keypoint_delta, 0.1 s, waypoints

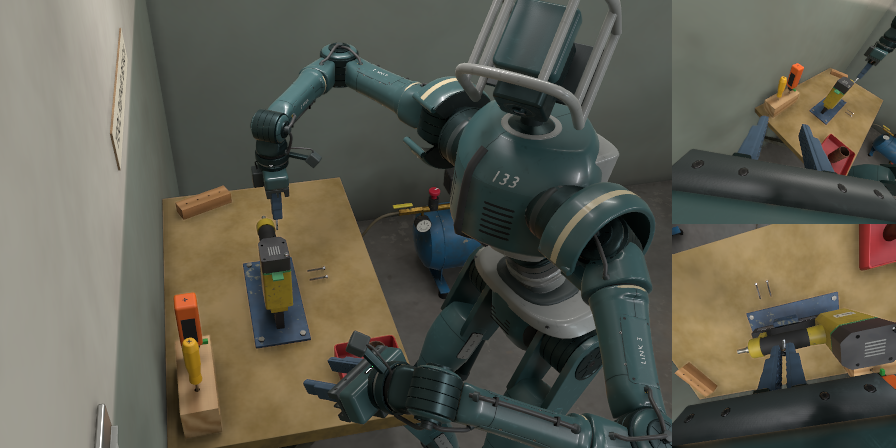R -136 916 1245, 0 100 0, 20 0 -98, 7. L -25 813 702, -67 49 57, 64 -1 76, 44. Base. Camera 1147, -1 61 79, 100 1 0

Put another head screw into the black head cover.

R510450430501500493499500507 L500501500497499496503499503 B500501500
